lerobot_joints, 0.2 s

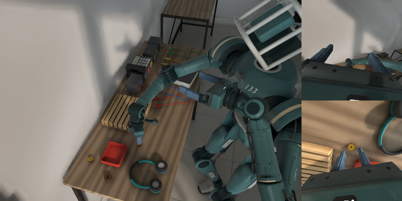R joints 58 23 -65 75 -121 92 -129, 528 -132 56, 1 1 -100, 10 100 1, 38. L joints 75 50 -27 138 -104 57 26, 366 67 557, 57 -82 -7, -82 -55 -17, 110. Torso joints 412. Base. Camera 664 637 1112, -18 -68 -71, -96 28 -2
{"right_j1.pos": 58.2, "right_j2.pos": 23.1, "right_j3.pos": -64.8, "right_j4.pos": 75.5, "right_j5.pos": -120.8, "right_j6.pos": 92.1, "right_j7.pos": -129.3, "right_grip.pos": 35, "left_j1.pos": 74.6, "left_j2.pos": 49.8, "left_j3.pos": -27.0, "left_j4.pos": 137.7, "left_j5.pos": -103.9, "left_j6.pos": 57.4, "left_j7.pos": 26.2, "left_grip.pos": 100, "t1.pos": 412.3, "forward.pos": 0.0, "left.pos": 0.0, "turn_left.pos": 0.0}

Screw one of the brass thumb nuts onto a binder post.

{"right_j1.pos": 58.0, "right_j2.pos": 23.1, "right_j3.pos": -65.3, "right_j4.pos": 75.3, "right_j5.pos": -120.7, "right_j6.pos": 91.4, "right_j7.pos": -131.7, "right_grip.pos": 35, "left_j1.pos": 74.6, "left_j2.pos": 49.8, "left_j3.pos": -27.0, "left_j4.pos": 137.7, "left_j5.pos": -103.9, "left_j6.pos": 57.4, "left_j7.pos": 26.2, "left_grip.pos": 100, "t1.pos": 412.3, "forward.pos": -0.1, "left.pos": 0.0, "turn_left.pos": 0.0}
